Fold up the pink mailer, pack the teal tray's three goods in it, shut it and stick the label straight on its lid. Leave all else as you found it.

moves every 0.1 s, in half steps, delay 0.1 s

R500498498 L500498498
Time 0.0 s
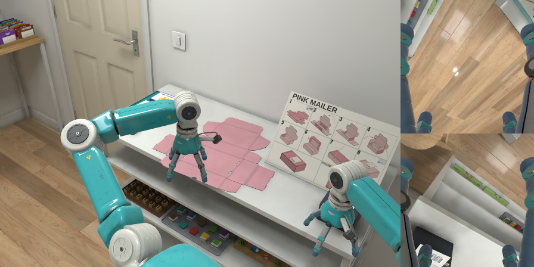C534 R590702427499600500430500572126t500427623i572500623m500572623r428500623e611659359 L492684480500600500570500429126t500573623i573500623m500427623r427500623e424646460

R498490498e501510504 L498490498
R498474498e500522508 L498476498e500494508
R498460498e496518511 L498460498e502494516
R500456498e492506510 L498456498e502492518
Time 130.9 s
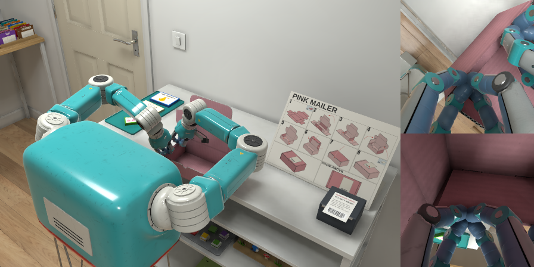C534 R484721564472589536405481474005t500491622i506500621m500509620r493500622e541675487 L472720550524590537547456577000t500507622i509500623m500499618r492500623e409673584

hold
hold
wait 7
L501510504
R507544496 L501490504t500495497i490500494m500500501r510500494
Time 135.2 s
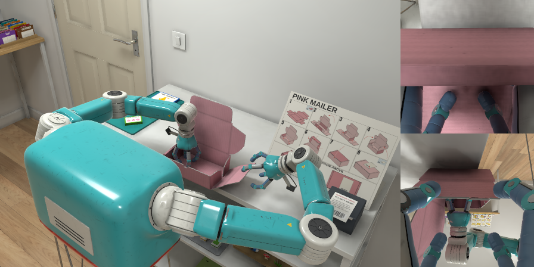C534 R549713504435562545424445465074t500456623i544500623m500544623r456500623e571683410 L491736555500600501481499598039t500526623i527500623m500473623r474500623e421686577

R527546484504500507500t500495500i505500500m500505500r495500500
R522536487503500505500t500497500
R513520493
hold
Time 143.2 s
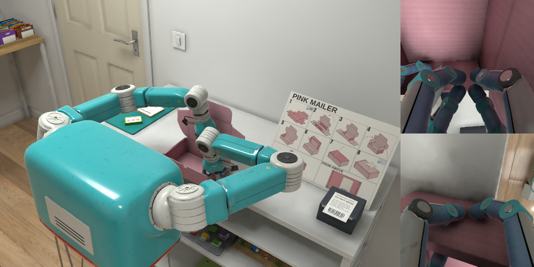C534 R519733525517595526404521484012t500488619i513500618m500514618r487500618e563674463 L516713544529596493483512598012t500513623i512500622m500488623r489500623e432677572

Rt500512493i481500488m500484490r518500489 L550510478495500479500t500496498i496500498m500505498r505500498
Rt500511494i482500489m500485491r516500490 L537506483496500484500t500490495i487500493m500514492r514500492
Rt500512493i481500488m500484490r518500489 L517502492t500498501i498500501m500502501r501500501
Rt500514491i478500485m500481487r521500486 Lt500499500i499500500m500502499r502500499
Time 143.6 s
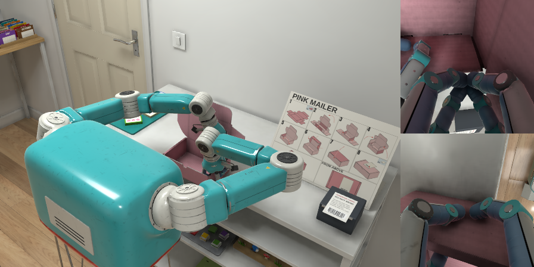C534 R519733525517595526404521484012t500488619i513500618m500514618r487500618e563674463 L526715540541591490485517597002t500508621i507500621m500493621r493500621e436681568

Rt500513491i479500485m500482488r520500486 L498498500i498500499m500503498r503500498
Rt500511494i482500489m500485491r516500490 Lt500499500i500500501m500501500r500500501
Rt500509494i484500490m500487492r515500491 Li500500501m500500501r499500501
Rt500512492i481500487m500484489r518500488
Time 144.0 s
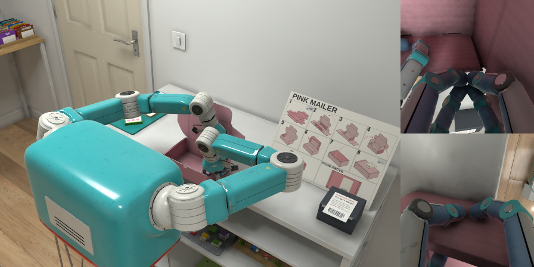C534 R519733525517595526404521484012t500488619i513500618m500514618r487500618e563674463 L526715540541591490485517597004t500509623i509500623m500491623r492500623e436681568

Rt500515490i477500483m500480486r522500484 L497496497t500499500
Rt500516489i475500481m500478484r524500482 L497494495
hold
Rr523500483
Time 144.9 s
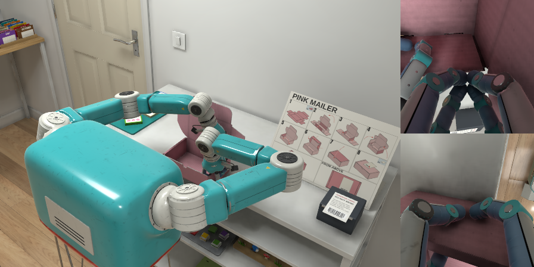C534 R519733525517595526404521484012t500488619i513500619m500514618r487500618e563674463 L525716540541590489487518598004t500509624i509500623m500491624r491500623e435681569

L495514497
L498516498
L498518498
L498518498
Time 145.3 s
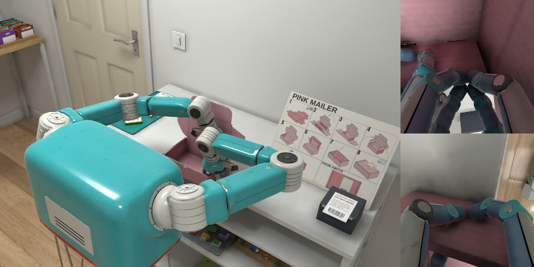C534 R519733525517595526404521484012t500488619i513500619m500514618r487500618e563674463 L524719539541590488490518598004t500509624i509500623m500491623r491500623e434683569

Rt500512492i479500486m500482489r519500487 L496520501
Rt500509495i484500491m500488493r514500492 L496528501r501500500
Ri484500490m500487492r515500491 L495534503r502500500
Rt500512492i480500487m500483489r519500487 L495534503m500498501
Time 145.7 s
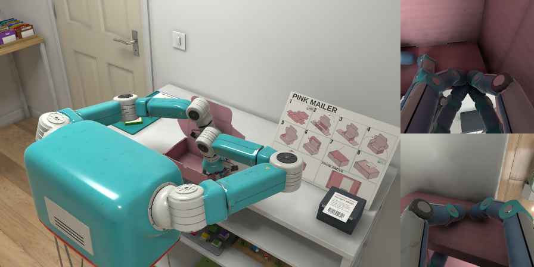C534 R519733525517595526404522484013t500488619i512500618m500514618r487500619e563674463 L524720539543589488490518598002t500509624i509500623m500493622r490500623e433685569

Rt500515490i477500484m500479486r522500484
Rt500516489i476500482m500477483r524500481 Lm500498502r504500501
Rr524500482 Lm500497502
Lr505500501
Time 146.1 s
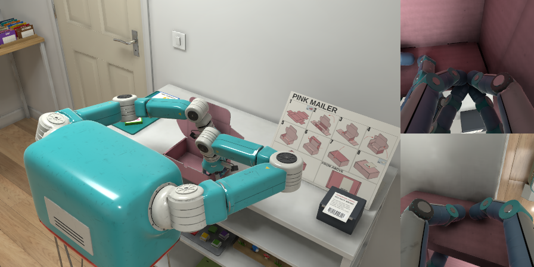C534 R519733525517595526404522484012t500488619i512500618m500514619r487500619e563674463 L524721539544589488491518598002t500509624i509500623m500493623r490500623e433685570

Rt500512492i480500486m500482487r520500486 Lr505500500
R500498500t500500499i494500497m500495497r506500497 Lr505500500
Rt500488504i510500504m500509504r490500504 Lm500496502r506500500
Rt500486505i515500505m500513505r486500505
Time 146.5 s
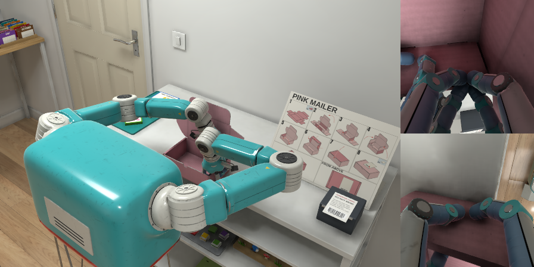C534 R519733525517595526404522484014t500487619i512500618m500514619r487500619e563674463 L524721539544589488491518598002t500509624i509500624m500493623r490500624e433685570

Rt500486504i516500505m500514504r485500504 Lr506500499
Rt500494502i509500503m500512503r492500502
Rt500499500i503500500m500509501r497500500 Lr506500498
Rm500507501 Lr507500498
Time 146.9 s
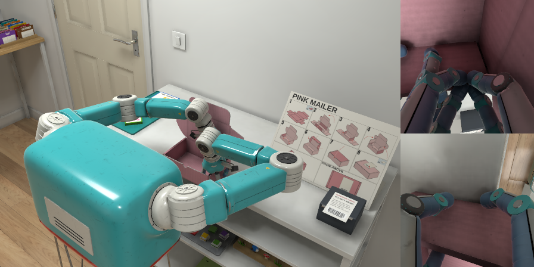C534 R519733525517595526404521484041t500472624i527500624m500527624r474500623e563674463 L524720539544589488491518598003t500509624i509500623m500493623r491500624e433685570

Ri499500500
Lm500496502
Rm500503500
Rm500502500 Li498500499r508500497
Lm500495501
Rm500501500
Lm500495502
Lr509500497
Rm500500499
R495480495
R491454488
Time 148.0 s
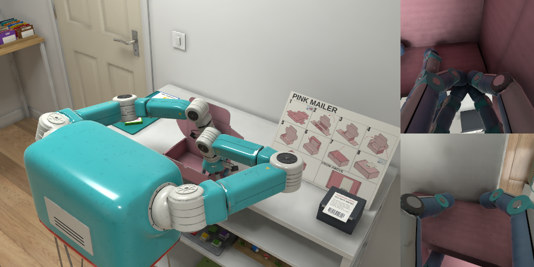C534 R519733525517595526404521484041t500473623i527500624m500528623r474500623e563674463 L524721539544589488491518598003t500509624i508500623m500492622r491500624e433685570

R488438484 L495514503502498508500m500495503
R485436479 L493486504504498509500t500501500i501500500m500493503r508500497
R500432473496484499500m500501501 L485470506516496509500t500503500i503500500m500495501r501500498
R516428462491466498500t500501500r501500500 L467474510531494511500t500500499i501500500m500501499r498500500
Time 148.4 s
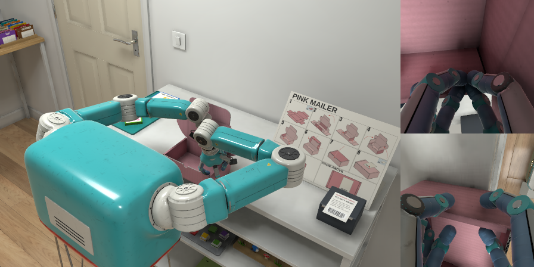C534 R517722522517595526404521484041t500473623i526500624m500528623r473500623e563668462 L523721540541591489489517598008t500509624i508500623m500488625r494500623e433684570

R530430450487450497500t500503499i496500498m500497499r504500499 L459490511538494514500t500504499i505500500m500499498r492500500
R543432445485436495500t500501500i499500500m500498500r502500500 L458498516540492515500t500501500i501500500m500502499r495500501
R551448462485428497500m500498500 L461504517536492514500t500506500i506500500m500496499r492500500
R555470488490424500500e515492441 L462508515529494512500t500502500i502500500m500499499r497500500
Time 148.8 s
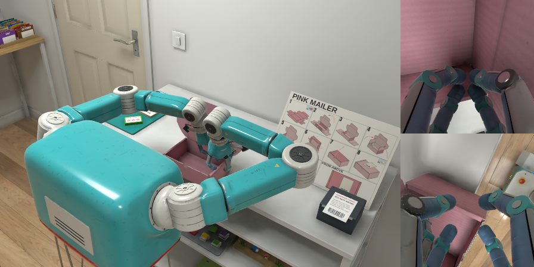C534 R523707512510597522416520450038t500475623i525500623m500526623r475500623e568658449 L515718544532593516484489598012t500512623i512500623m500487623r489500623e434676570

R557484506492422502500m500499500e510504461 L469518515521496510500t500506500i507500500m500494500r493500500
R558486509492422500500t500501500i499500500m500499500e508506472 L475528516512498506500t500502500i502500500m500498500r497500500
R559486509492422500500 L479534515t500506500i507500500m500493500r493500500
R558484509494422499500 L481534515502500500500t500502500i502500500m500498500r498500500
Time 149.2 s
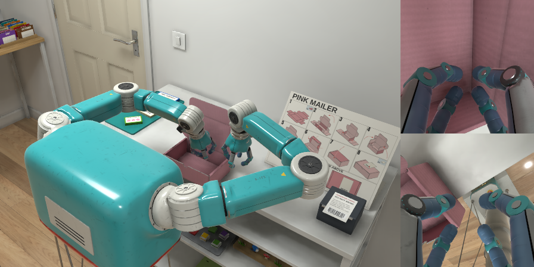C534 R535703511497599517458514410037t500475623i525500623m500525623r475500623e571658439 L508722548525591532482472594020t500517623i516500623m500484623r484500623e434674571

R548488505496432501500 L490532521t500506500i507500500m500493500r493500500
R540490503496444501500 L500530529t500502500i502500500m500498500r498500500
R525494502496464499500 L512520536t500505500i505500500m500495500r495500500
L524510542t500502500i502500500m500498500r498500500
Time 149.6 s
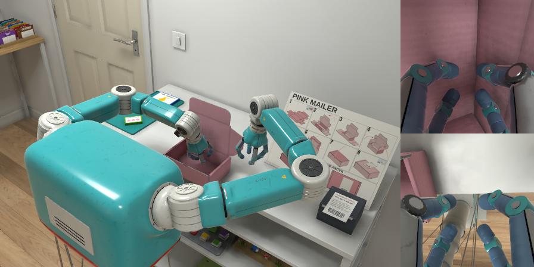C534 R546700513489599509508510401036t500476623i525500623m500525623r475500623e571660439 L506729553525591533482471594030t500522623i521500623m500479623r478500623e430679573

L533502544t500503500i504500500m500496500r496500500
R498496498502500500500 L535500543
L535502543t500502500i503500500m500497500r497500501
R500498498500500500500 L532502540
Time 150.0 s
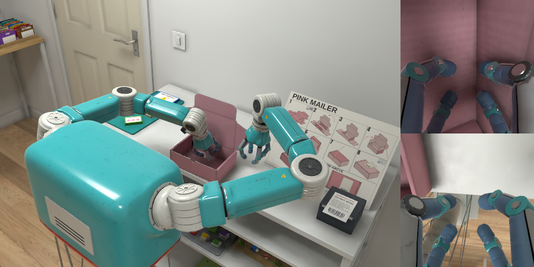C534 R547700513489599508514510401036t500476623i525500623m500525623r475500623e571660440 L513731563525591533482471594037t500525623i525500623m500475623r475500622e432679572

L512480516i501500500
L485450481
L466426459
L458414450t500501500i501500500m500499500r499500500
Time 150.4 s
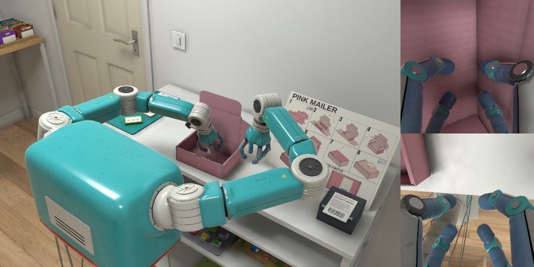C534 R548700513489599508514509401036t500476623i525500623m500525623r475500623e571660440 L515727566525591532482471594040t500526623i527500623m500473623r473500623e433677571

L438424461501510504500
L414442481502522510500t500502500i502500500m500498500r498500500
L394466504503532512500t500502500e416474546
L383486518503540514500i502500500r498500500e400482545
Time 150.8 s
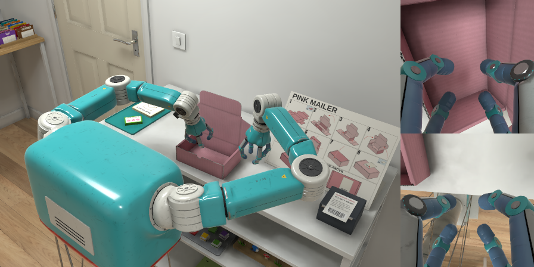C534 R548700513488599508514509401036t500476623i525500623m500525623r475500623e571660440 L502711558525592531491470595042t500527623i527500623m500472623r473500623e425669577

L379496526502542516500t500502500i502500500m500498500r498500500
L377498528502542518500
L381498525504544516500t500503500i503500500m500497500r497500500
L381498525504544516500t500502500i502500500m500498500r498500500
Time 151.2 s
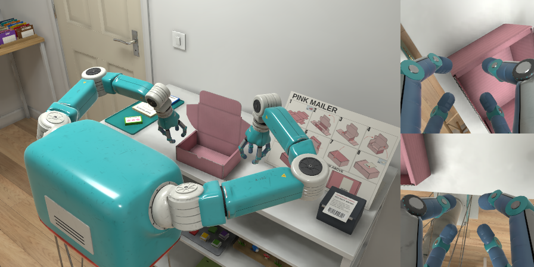C534 R547700513489599508514509401036t500476623i525500623m500525623r475500623e571659440 L476710563524594526523469592046t500530623i530500623m500470623r470500624e400665586

L379498528504542516500t500503500i503500500m500497500r497500500
L381496527504542516500t500501500m500498500
L383496525504542516500t500502500i503500500m500497500r497500500
L385496524502542516500i502500500m500498500
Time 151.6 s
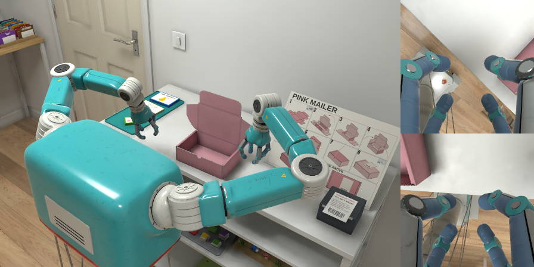C534 R547700513488599508514509401036t500476623i525500623m500525623r475500623e571659440 L449710570521596521555471578052t500533623i533500623m500468623r468500624e371662586

L383496527500542516500t500503500i503500500m500497500r497500500
L383496527500544516500t500502500i501500500m500499500r499500500
L383496527499544515500t500503500i503500500m500497500r497500500
L383496527498544511500t500501500i502500500m500498500r499500500
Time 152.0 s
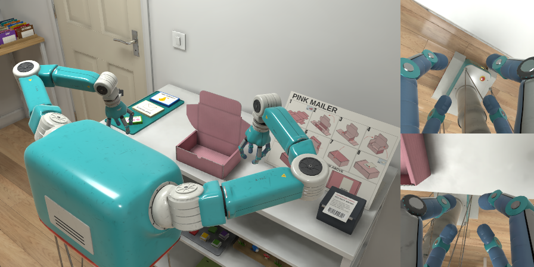C534 R547700513489599508514509401036t500476623i525500623m500525623r475500623e571659440 L423709575515598516580479556057t500535623i535500623m500465623r465500624e343655573

L383496527502544508500t500503500i503500500m500497500r497500500
L383496527504544507500t500501500r498500500e435448388
L383496527502544508500t500503500i503500500m500497500r497500500
L381496529500546508500t500501500i501500500m500498500
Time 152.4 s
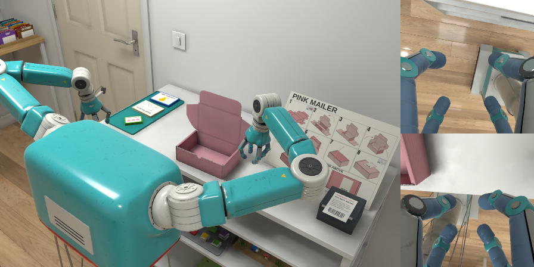C534 R547700513489599508514509401036t500476623i525500623m500525623r475500623e571660440 L397709581512599511595485526062t500538623i538500623m500462623r463500624e324642549

L381498529500546508500t500503500i503500500m500497500r497500500
L383496529498546509500t500502500i502500500m500499500r498500500
L381496529498546509500t500504500i504500500m500497500r497500500
L381498527498546509500t500502500i502500500m500498500r498500500e488502466
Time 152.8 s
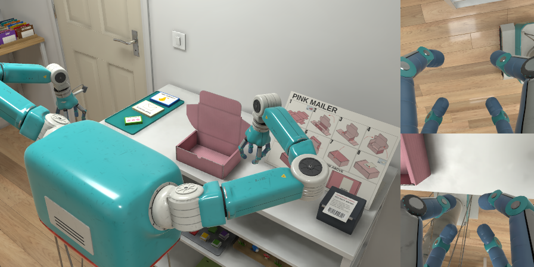C534 R547700513489599508514510401036t500476623i525500623m500525623r475500623e571660440 L371709587510599507599490493067t500540623i540500623m500460623r460500624e319636532

L381496527498546509500t500503500i503500500m500496500r496500500e491508477
L383496529498546509500t500501500m500498500r498500500e493506489
L385498528498546509500t500503500i503500500m500496500r497500500e495506497
L385498526498546509500t500502500i502500500m500498500e497508505
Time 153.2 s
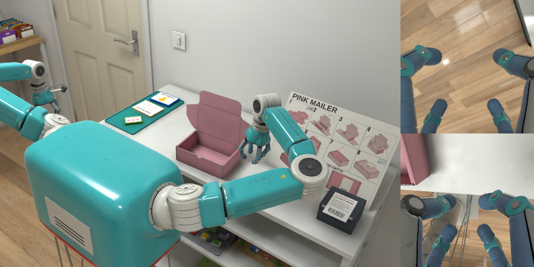C534 R547700513489599508514510401036t500476623i525500623m500525623r475500623e571660440 L344709593506600502591495460073t500543623i543500623m500457623r457500624e317637526

L397496524500540508500t500503500i503500500m500497500r497500500e498510509
L416496519499532506500
L449498512499520504500
L482498504
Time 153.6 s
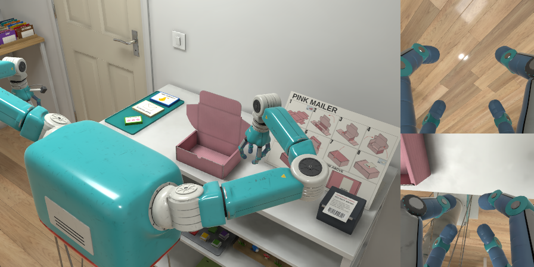C534 R547700513489599508514510401036t500476623i525500623m500525623r475500623e571660440 L322709598501600499576499435078t500546623i546500623m500454623r454500624e316639528

L498498498500502502500
hold
hold
Lt500506501i506500501m500494501r494500501
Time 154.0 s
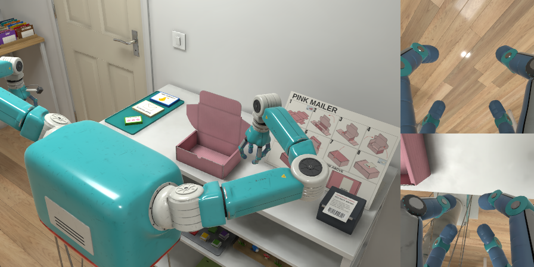C534 R547700513489599508514510401036t500476623i525500623m500525623r475500623e571660440 L320709599500600499573499432079t500546623i546500623m500454623r454500624e316639528

Lt500524499i524500499m500476499r476500499
Lt500544488i544500488m500456488r456500488
Lt500546479i549500477m500451477r451500476
Lt500533478r465500477
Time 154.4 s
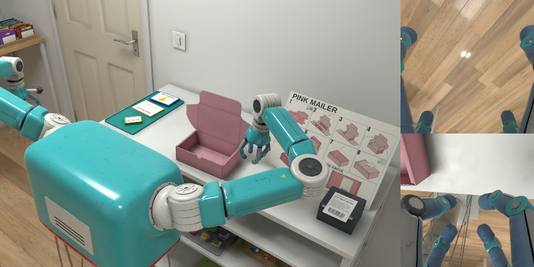C534 R547700513489599508514509401036t500476623i525500623m500525623r475500623e571660440 L320709599500600499574500432126t500581618i578500619m500422619r421500620e316639528

Lt500517485i518500484m500482484r482500484
Li507500492m500493492
hold
hold
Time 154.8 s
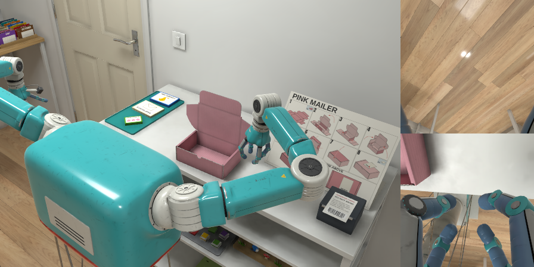C534 R547700513489599508514509401036t500476623i525500623m500525623r475500623e571660440 L320709599500600499574500432126t500604601i603500601m500397601r396500601e316639528

B500500496
B501500488
B502500475
L500498502 B503499462
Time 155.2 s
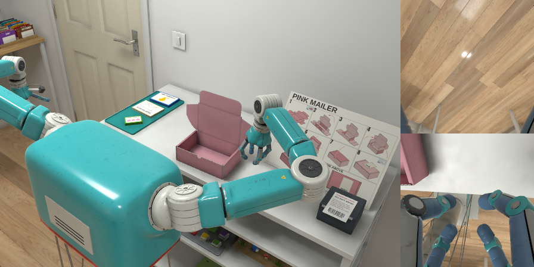C534 R549700511489599508512509401036t500476623i525500623m500525623r475500623e571660439 L323709601500600499572500431126t500604600i603500602m500397601r396500600e317639530

R502498498 L502498502 B504498453
B505497445
L502498500 B506496437
B507495432
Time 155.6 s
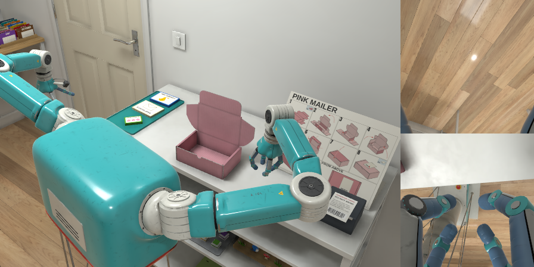C534 R556700495490599510497509401036t500476623i525500623m500525623r475500623e567660422 L347709619500600499561500421126t500604600i603500602m500397601r396500600e329639547

B507493430
R500498498 B507491428
L500496500 B507489431
B507486434
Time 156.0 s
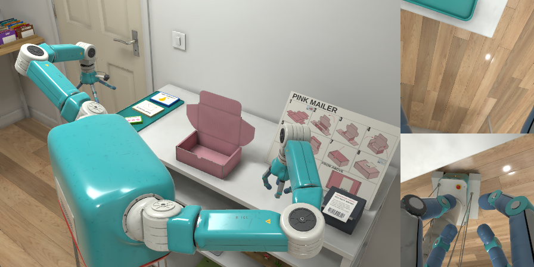C534 R562700469493599512474510404036t500476623i525500623m500525623r475500623e557660396 L388709638500600499541499409126t500605600i603500602m500397601r396500600e353639572

B508484435
B508482438
B508481445
B508479454
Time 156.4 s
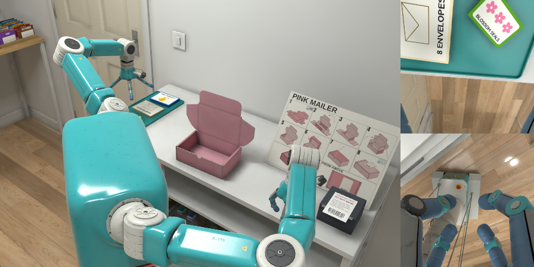C534 R563700444495599513454510412036t500476623i525500623m500525623r475500623e541660374 L428709647500600499520500402126t500605599i603500602m500397601r396500600e381639590

L498500500 B508478464
L498498498 B506476476
R500498500 L496498499 B504475487
R497496503 B503475494
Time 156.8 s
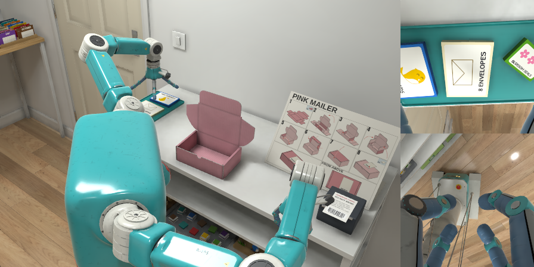C534 R563700432497599514444509418036t500476623i525500623m500525623r475500623e530660362 L453709649499600500509500400126t500605599i603500601m500397601r396500600e401639599

hold
hold
hold
L489510507t500499501i500500501m500500501r501500501 B500500500
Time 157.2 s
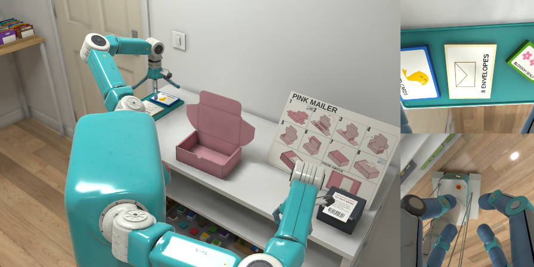C534 R562700431497599514443510418036t500476623i525500623m500525623r475500623e530660362 L454709649499600500508500400126t500605599i603500601m500397601r396500600e403639599

L480524513500498500500t500496504i495500505m500505505r506500506
L474530514500496500500t500497504i496500504m500504504r504500504
L475532516t500495504i495500505m500505505r503500503
L475532516500498500500t500496503r496500496
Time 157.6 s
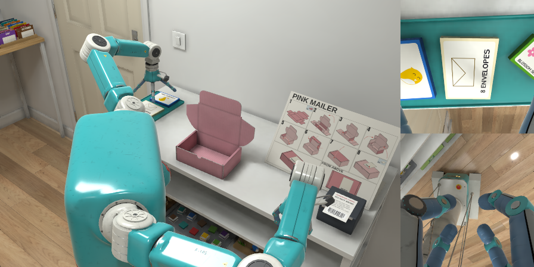C534 R562700431497599514443510418036t500476623i525500623m500525623r475500623e530660362 L449714651499600500510500401126t500601604i599500606m500401606r403500608e403639600

L475532516500496500500t500497503i486500510m500514510r504500504
L475532516t500498501i497500502m500502502r499500499
L475536516502498500500t500492505i496500502m500504501r507500504
L477546516502498498500t500491506i499500500m500500499r506500503
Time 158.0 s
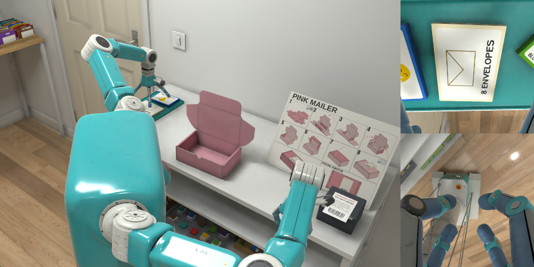C534 R562700431497599514443510418036t500476623i525500623m500525623r475500623e530660362 L444722655499600500512500401126t500596608i591500612m500408612r404500609e404641601

L480558513500498498500t500493505m500501499r507500504
L487560507500498500500i497500502m500503502
L496554501t500496502i496500502m500505503r504500502
L498532500t500491505i488500506m500513507r512500506
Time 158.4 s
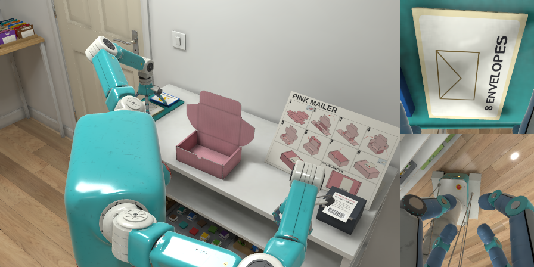C534 R562700431497599514443510418036t500476623i525500623m500525623r475500623e530660362 L441735657500600500513500401126t500588613i588500613m500411613r412500613e408643604

L498508500t500500501i499500500m500501500r501500500
Lt500503499i503500499r497500499
Lt500504497i505500497m500495497
Lm500497499
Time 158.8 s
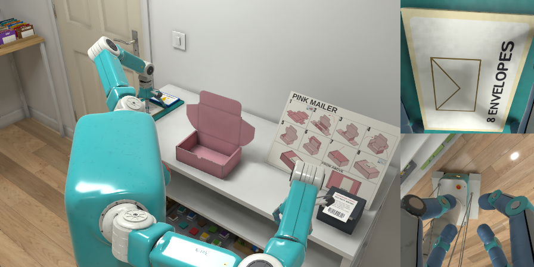C534 R562700431497599514443510418036t500476623i525500623m500525623r475500623e530660362 L441738657500600500513500401126t500586615i586500615m500414614r414500614e410644605

Lm500499500
hold
L502498500
Li500500501
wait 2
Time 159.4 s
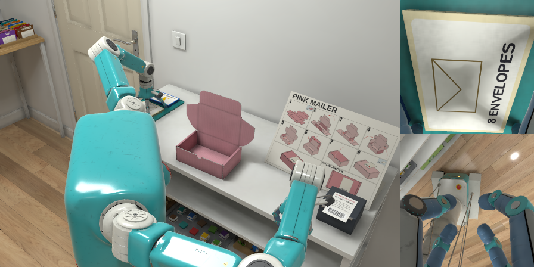C534 R562700431497599514443509418036t500476623i525500623m500525623r475500623e530660362 L441738657500600500513500401126t500587613i588500613m500413614r412500614e410644605

L500494498500504500500t500497503i493500505m500505504r507500505
L503490497500506500500t500493505i488500507m500509506r511500507
L503490497500506500500t500489507i485500508m500513508r515500508
L502492498500506500500t500489507i486500505m500513506r514500505
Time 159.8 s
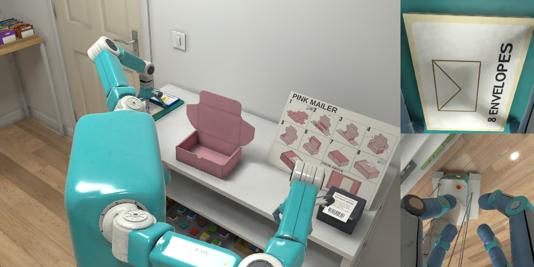C534 R562700431497599514443509418036t500476623i525500623m500525623r475500623e530660362 L442737657500600500511500401126t500584616i583500618m500416617r417500618e409644605

L502494500t500491505i489500503m500512504r512500503
Lt500496502i496500502m500499500r503500502
Lt500500499i491500503m500505502r510500504
Lt500496501i483500505m500514505r519500506
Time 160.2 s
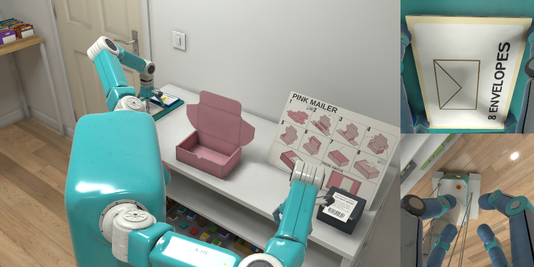C534 R562700431497599514443509418036t500476623i525500623m500525623r475500623e530660362 L442736657500600500508500400126t500576622i572500622m500425621r427500622e409644605

Lt500492502i478500505m500520506r523500505
L498494500m500518505
L498482498t500492503
L500464498e481498490
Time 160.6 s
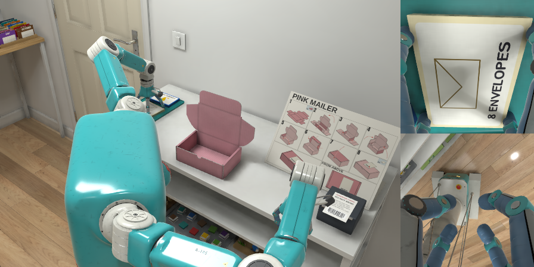C534 R562700431497599514443509418036t500476623i525500623m500525623r475500623e530660362 L442736657500600500508500400126t500575621i569500623m500427622r429500623e409644605

L505442487i482500504m500516505
L516430470500498500500
L529442438500496500500
L543460410500496500500
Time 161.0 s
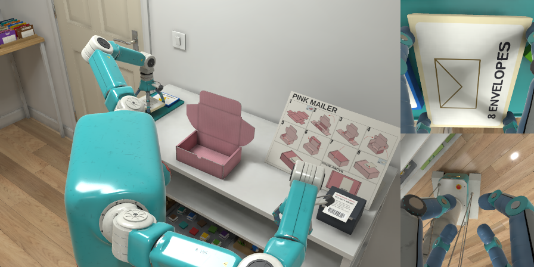C534 R562700431497599514443509418036t500476623i525500623m500525623r475500623e530660362 L444725654500600500509500400126t500575621i569500623m500427622r429500623e404641601

L550470396500496500500e477480472
L550472394498494500500e481486478
L549474392498494500500e488488484
L547476391498494500500
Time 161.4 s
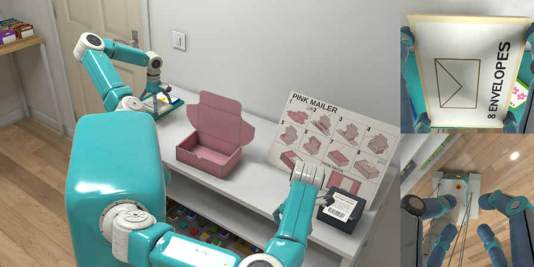C534 R562700431497599513443509418036t500476623i525500623m500525623r475500623e530660362 L454718632500600500513500401126t500575621i569500623m500427622r429500623e399636595

L539478391
L530482389496496499500
L523486384487494505500
L519490387478494511500i482501504m499516505r521501505e522510524
